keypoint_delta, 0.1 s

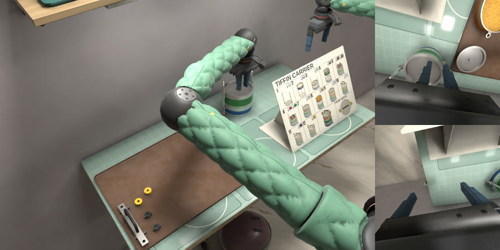R 527 705 1275, 0 100 0, -79 0 -62, 110. L 174 769 1080, 0 100 0, -82 0 -57, 28. Base. Camera 946, -5 67 74, 100 8 0

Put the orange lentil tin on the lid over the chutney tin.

R500500501500501499500501499 L504483454501499498501500499 B500500500
